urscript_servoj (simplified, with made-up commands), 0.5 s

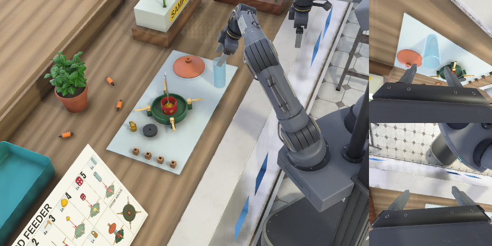R joints -42 21 0 80 -15 93 -7, 379 -21 1248, 0 0 -100, -77 64 0, 110. L joints -9 26 9 85 -50 76 92, 531 238 1149, 21 37 -91, -87 50 0, 71. Torso joints 582. Base. Camera -742 1033 2536, 58 -28 -77, -50 -87 -6
right: servoj([-0.7313, 0.3641, 0.0022, 1.3977, -0.2596, 1.6190, -0.1200])
right: rq_move(0)
left: servoj([-0.1574, 0.4571, 0.1638, 1.4912, -0.8704, 1.3213, 1.5974])
left: rq_move(91)
set_torso([0.582])
set_base([0.000, 0.000, 0.0000])

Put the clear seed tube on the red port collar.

left: servoj([-0.1408, 0.4695, 0.1630, 1.5342, -0.8877, 1.2746, 1.6302])
